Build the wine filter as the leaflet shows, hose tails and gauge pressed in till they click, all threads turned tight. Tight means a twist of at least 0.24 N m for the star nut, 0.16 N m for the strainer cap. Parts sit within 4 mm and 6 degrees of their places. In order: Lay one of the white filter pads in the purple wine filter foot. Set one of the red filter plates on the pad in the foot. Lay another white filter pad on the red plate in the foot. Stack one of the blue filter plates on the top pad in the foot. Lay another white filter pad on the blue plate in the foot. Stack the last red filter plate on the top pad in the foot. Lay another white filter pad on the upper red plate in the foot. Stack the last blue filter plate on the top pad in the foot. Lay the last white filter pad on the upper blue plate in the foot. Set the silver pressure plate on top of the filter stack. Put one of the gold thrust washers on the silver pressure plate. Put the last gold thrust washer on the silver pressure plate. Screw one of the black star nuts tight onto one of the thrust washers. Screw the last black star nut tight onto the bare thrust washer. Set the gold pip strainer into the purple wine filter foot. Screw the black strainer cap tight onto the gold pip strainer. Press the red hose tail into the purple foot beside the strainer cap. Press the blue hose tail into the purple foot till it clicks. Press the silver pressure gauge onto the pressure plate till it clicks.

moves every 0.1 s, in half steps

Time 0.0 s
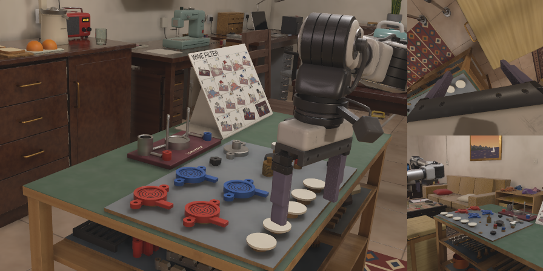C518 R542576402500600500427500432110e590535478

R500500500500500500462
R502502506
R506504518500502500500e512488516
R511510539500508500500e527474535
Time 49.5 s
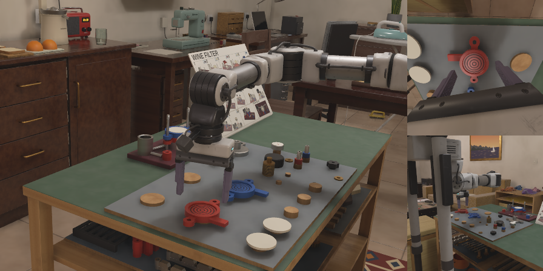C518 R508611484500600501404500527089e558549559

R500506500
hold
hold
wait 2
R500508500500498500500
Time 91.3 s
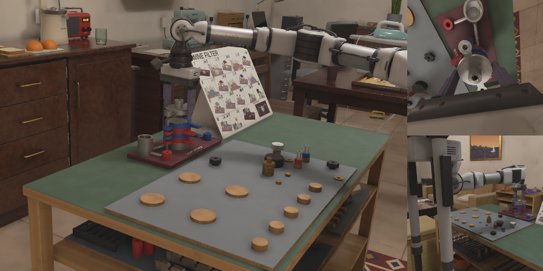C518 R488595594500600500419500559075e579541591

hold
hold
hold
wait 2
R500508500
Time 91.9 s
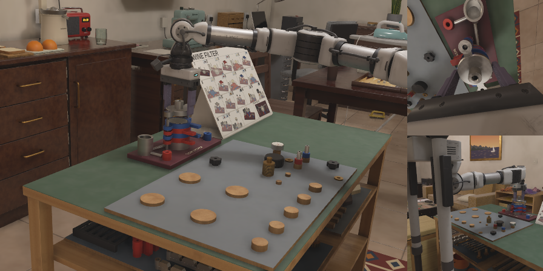C518 R489595594500600500419500559075e579541591

R500520500
R500528500
R500528500500502500511
R502518499
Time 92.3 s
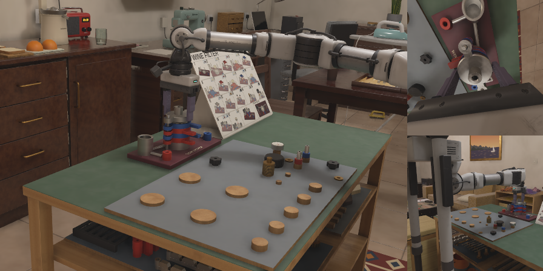C518 R488600594500600500419500559075e579543591

hold
hold
hold
hold
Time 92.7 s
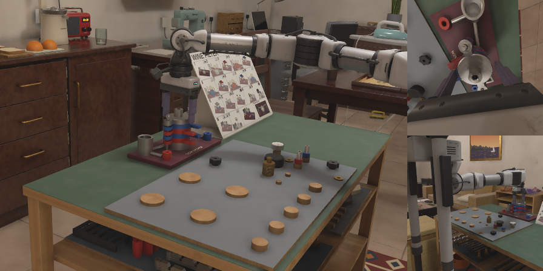C518 R489601594500600500419500559086e579544591

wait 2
R500488500
R500472500
R504444499
R514424497500498500460
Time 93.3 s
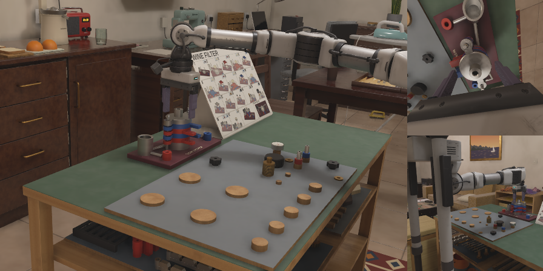C518 R489596594500600500419500559086e579541591

R544414492500498500460
R577426485500498500460
R606470483502496499461
R620516481
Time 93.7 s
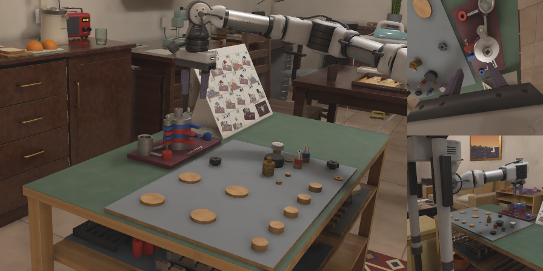C518 R502582591499600501418499558048e592534600

R628548478499496498500e610534564
R628554478497496499500e613538555
R628554478497496499500
R628554478497496499500
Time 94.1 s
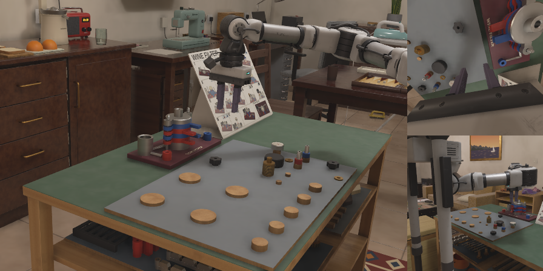C518 R527591587499600501417499555038e615540612

R627556476499494498500
R627556476
R627554476499496498500
R625554477497496499500
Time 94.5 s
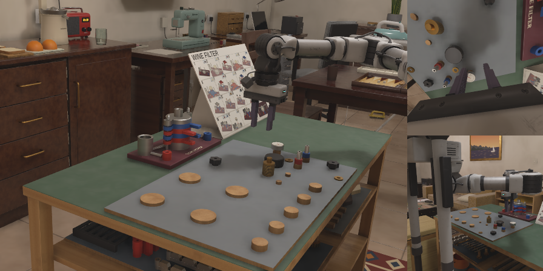C518 R552602583499600501415499553038e637545616

R611552479497496499500e602536497
R591550482497496499500
R559544488
R530536494
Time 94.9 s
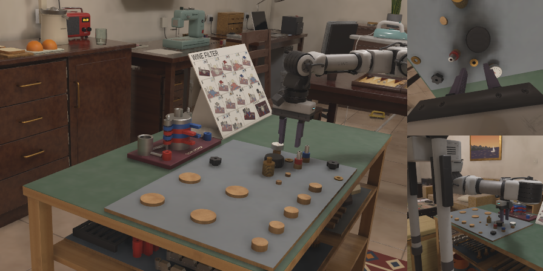C518 R571611579499600500414499550038e655551615

R510524499
R502516499
hold
hold
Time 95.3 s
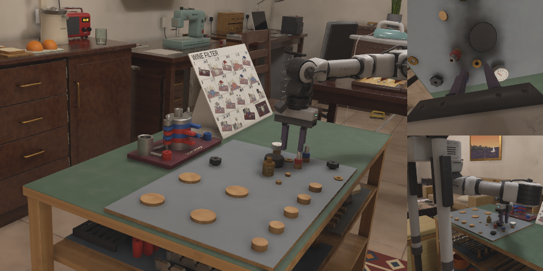C518 R572615579500600500414500550038e656553615

R500500500
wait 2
R498508501
R497516503
R495528504
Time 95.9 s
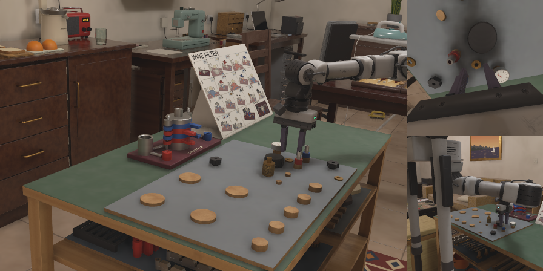C518 R571617580500600500414500550038e655554615

R495534504
R496532501
R498524501
R500512500
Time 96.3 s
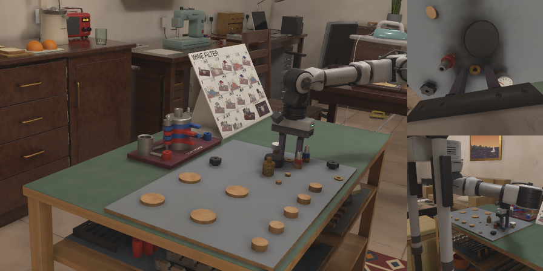C518 R571623580500600500414500550038e655556615

hold
R500502500500500500481
hold
hold
hold
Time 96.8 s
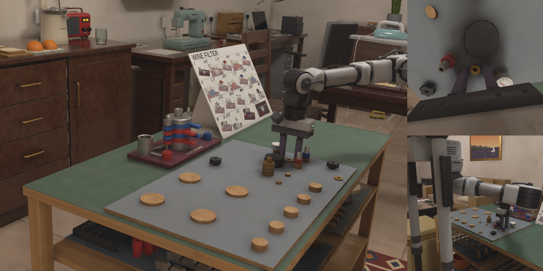C518 R571623580500600500414500550026e655556614

hold
hold
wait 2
R502492499
R502478499
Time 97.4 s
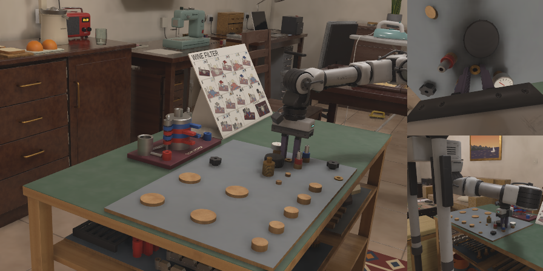C518 R571622580500600500414500550023e655556615

R500452500
R500432500e496472501
R500420500
R500424500
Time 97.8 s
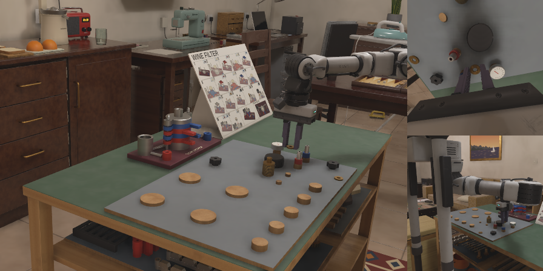C518 R571611580499600500414500550023e655551615

R500440500
R499462498
R500482500
hold
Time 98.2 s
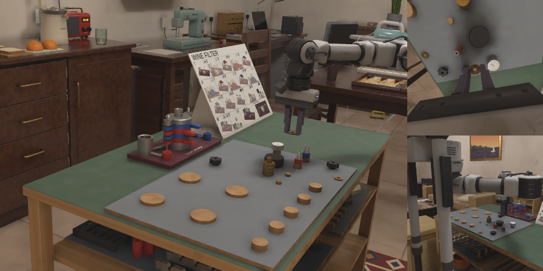C518 R571602580500600500414500550023e655546615

hold
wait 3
B500502499
B500507497
B500514495
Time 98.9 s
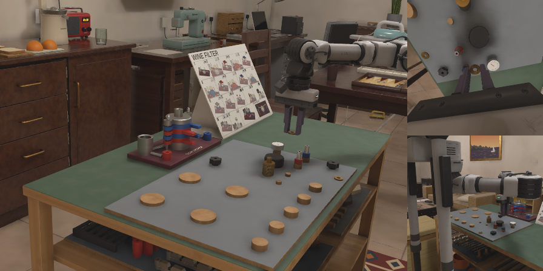C518 R571602579500600500414500551023e655546614

B500521493
B500526491
B500531489
B500535488
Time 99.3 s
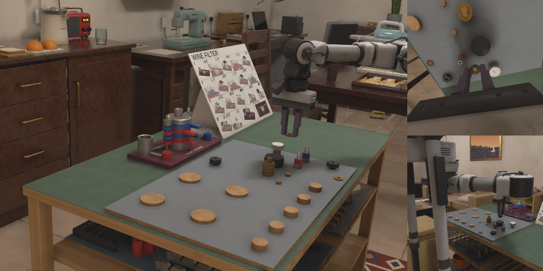C518 R567602573500600500415500553023e652546607

B500538487
B500541485
B500544484
B500546484
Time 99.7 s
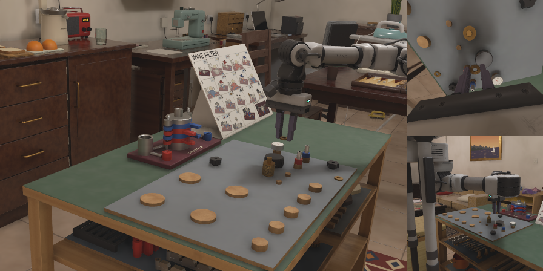C518 R562602564500600500417500557023e649546595

B500546484
B500545484
B500544484
B500543485
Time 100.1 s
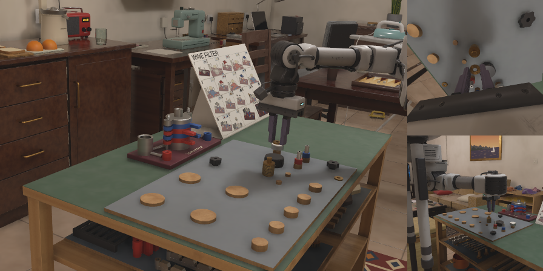C518 R556602554500600500420500560023e644546581

B499541485
B499537487
R500500500 B500533488
B500528490
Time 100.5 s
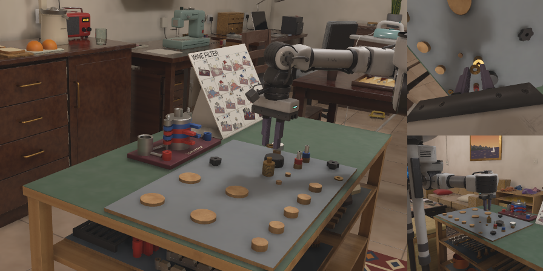C518 R550601546500600500422500563023e639546570

B500523491
B500517494
B500511496
B500506498
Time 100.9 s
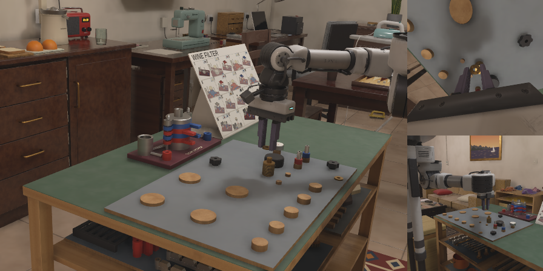C518 R548602543500600500423500564023e637546564

hold
hold
hold
R489498506
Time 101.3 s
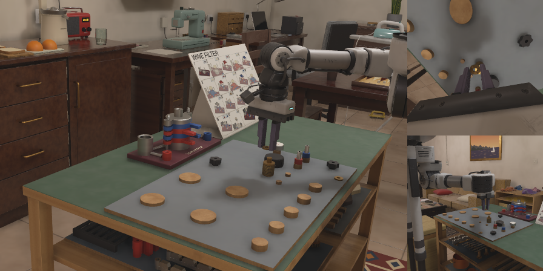C518 R548602543500600500423500564023e636546564

R478494514500498500500
R456490528500496500500
R434484542500494500500
R411478557502494499500
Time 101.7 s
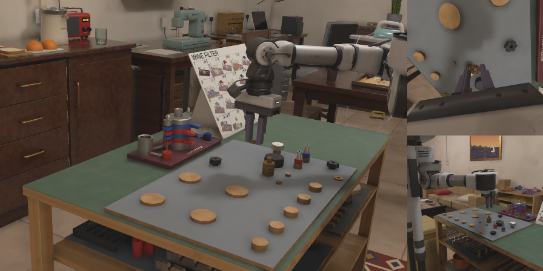C518 R538599550500600499422500562023e629545566

R396476565502492499500
R389474572501492502500
R387474572501490502500
R387472572501490502500
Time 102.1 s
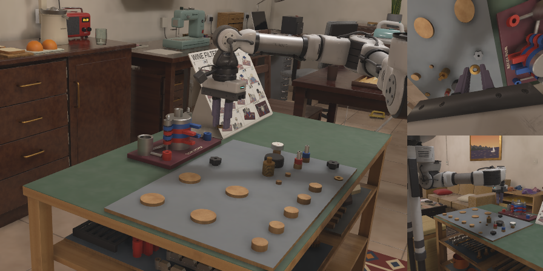C518 R516594564501600499418501557023e609541568

R387472572503490501500
R385472573501492502500
R387474572501492502500
R399480566501492502500
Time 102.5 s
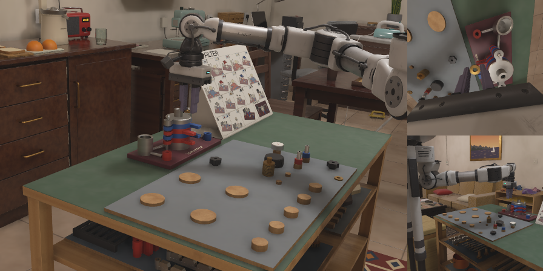C518 R493589578501600499415501552023e585538565

R416488555504494503500
R445502537504496503500
R470516521503498501500
R491520509
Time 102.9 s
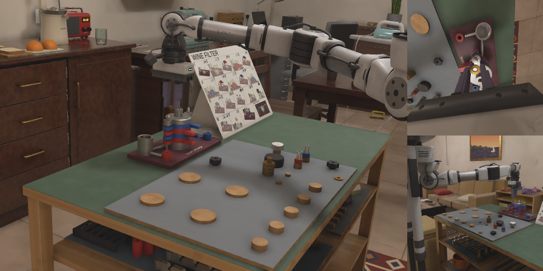C518 R483590584500600500414500550023e571538560

R497514504
R501506502
hold
R500502500
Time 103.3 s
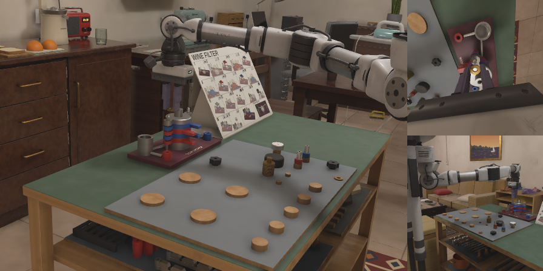C518 R483591584500600500414500550023e571539560

hold
hold
hold
R494504494
R489512488
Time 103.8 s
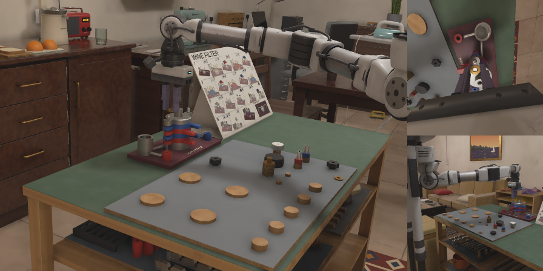C518 R483592584500600500414500550023e570539560

R489520488
R494524494
R499526498
R499526498500500500511
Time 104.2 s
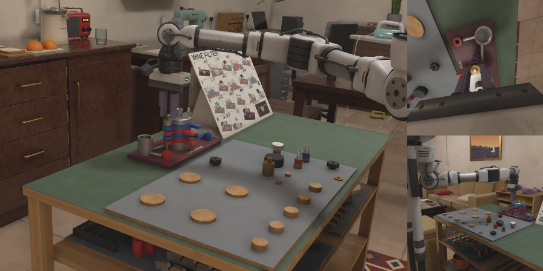C518 R482597582500600500414500550023e569541559

R500516500
hold
hold
hold
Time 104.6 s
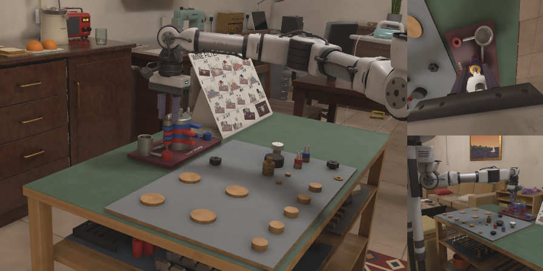C518 R481598582500600500414500550034e569542559

hold
hold
R500500500
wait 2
R500488500
R504472498500500500504
R518448495
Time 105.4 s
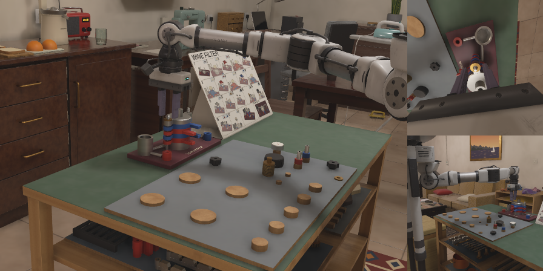C518 R482595582500600500413500550034e569541559

R537438489
R575452480e582482531
R606480470e614502538
R628510467e635512536
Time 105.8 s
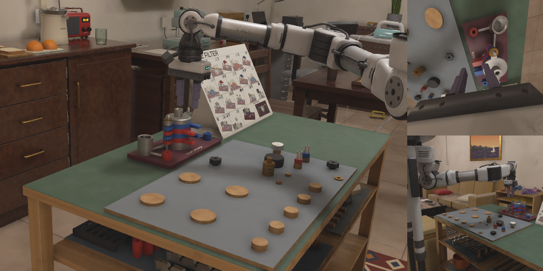C518 R498587578499600501414499550038e584537565

R630524464e634514525
R632532463e633516515
R632532463e630522505
R632532463
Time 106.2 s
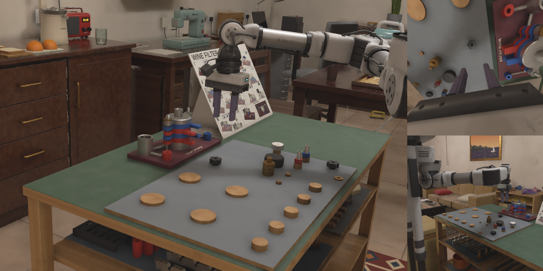C518 R524592571499600501414499550038e612541568

R629532462
R630532464
R630532464
R632532463
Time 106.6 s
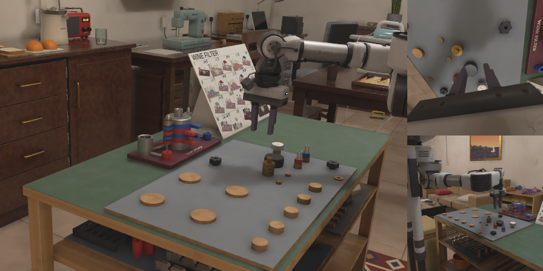C518 R550598564499600501414499550038e638544563

R632532463496498497500
R630532464
R630532464e625524416
R630532464e624522401
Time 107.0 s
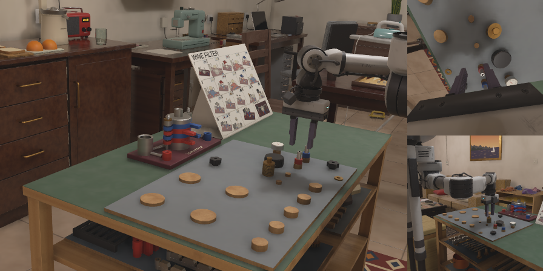C518 R576604556499600500413499549038e663548550

R628532463e617518389
R614532468e597518389
R596530471
R563532482
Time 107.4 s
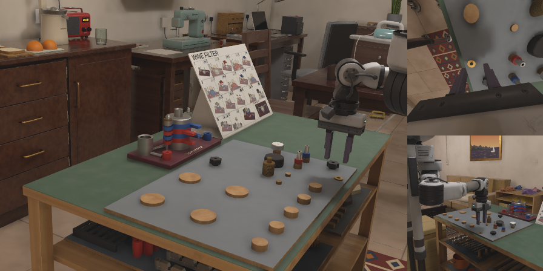C518 R597610550500600500413500550038e683552528

R534532491
R511524499
R502514499
R500506500
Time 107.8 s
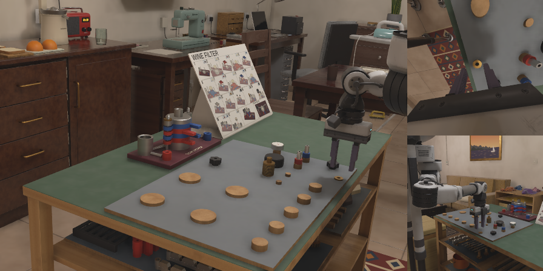C518 R600615550500600500413500549038e686554522

hold
hold
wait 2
R499508503
R497516504
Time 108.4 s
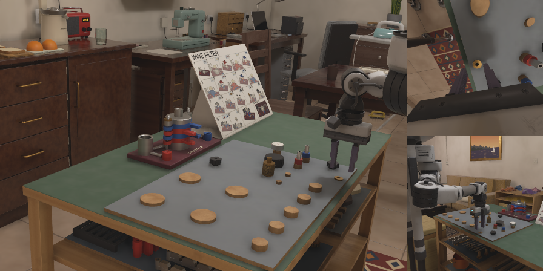C518 R600616550500600500413500549038e686554523

R496528505
R496534505
R497532504
R499524503
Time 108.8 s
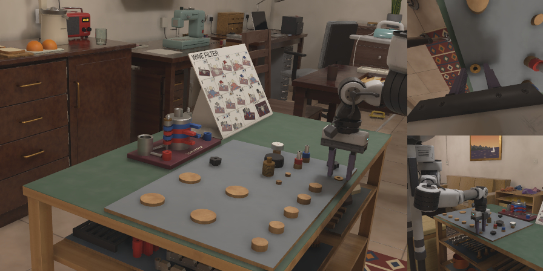C518 R599622551500600500413500549038e685556524

hold
R500504500
hold
R500502500500500500481
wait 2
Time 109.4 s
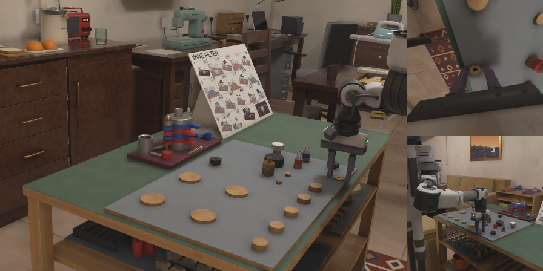C518 R599623551500600500413500549038e685557523

hold
hold
hold
hold
hold
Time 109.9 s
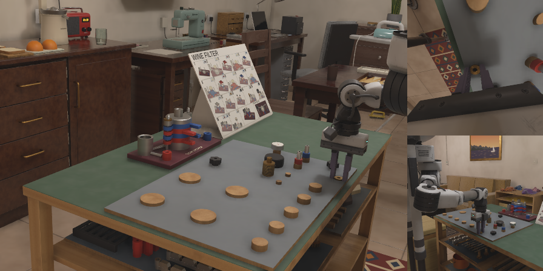C518 R599623551500600500413500549022e685557523

R500490500
R498474501
R488448507e493482517
R474430514e482476535
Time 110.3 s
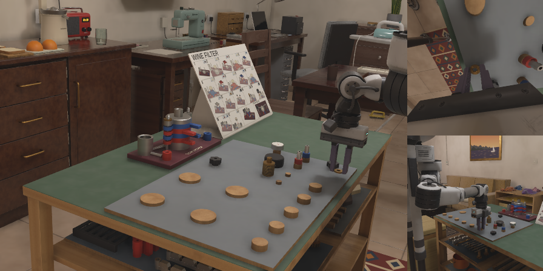C518 R598616551500600500413500549022e685555525

R445424529e455474568
R418432546e430468594
R397450558e408476607
R387466564
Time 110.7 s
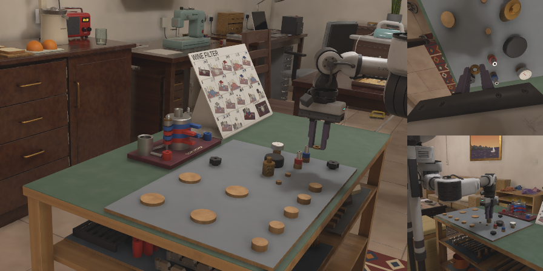C518 R581604561500600500413500549022e673549541

R385474564
R385478564
R385476564503502501500
R383476565
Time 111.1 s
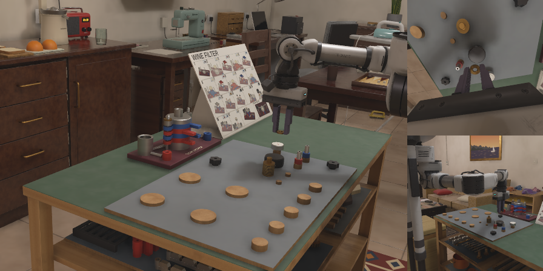C518 R558599573500600500413501550022e650546558

R385478564
R386478566
R386476566
R384476567
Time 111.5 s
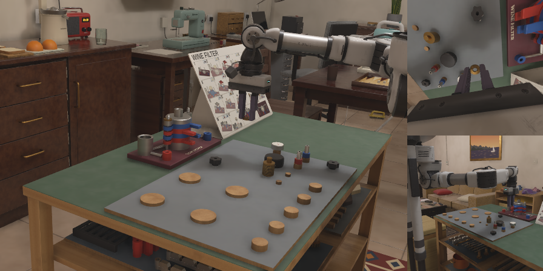C518 R535594586501600499414501550022e626542566

R384478567e375494513
R385478569
R387478568
R388478567
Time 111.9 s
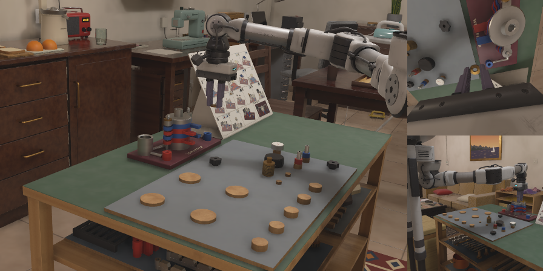C518 R511589599501600499414501550022e599540568

R398484560
R416492550
R447506536
R475518520
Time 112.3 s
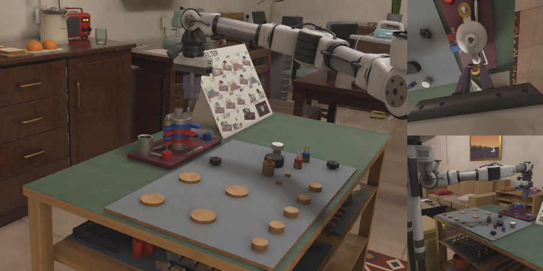C518 R496589607501600499413501550022e574538561

R495522512
R499514507
R502506504501500502500
hold
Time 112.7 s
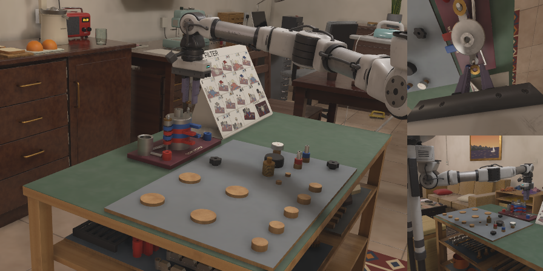C518 R496591608500600500413500550022e573539561

R501502502
hold
hold
hold
R499508494
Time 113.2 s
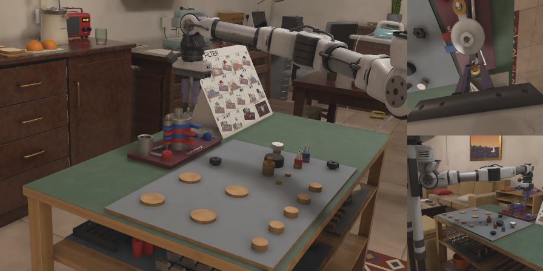C518 R496591608500600500413500550022e573539561

R496516488
R496524488
R496526493
R498526496
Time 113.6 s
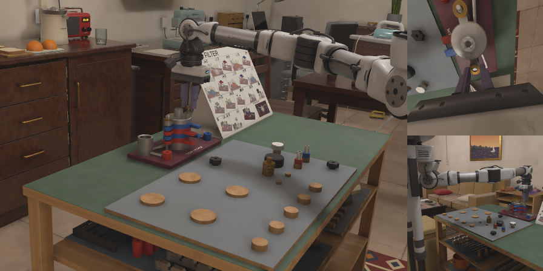C518 R495595606500600500413500550022e574541562

R500526500500500500512
R500516500
hold
hold
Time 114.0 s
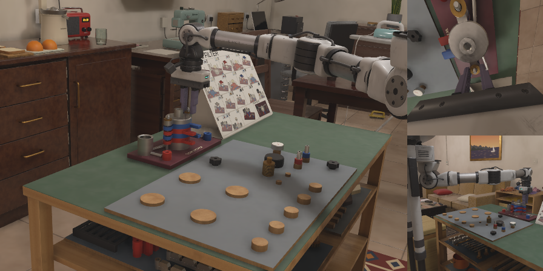C518 R495598606500600500413500550022e574543562

hold
hold
hold
hold
R500486500
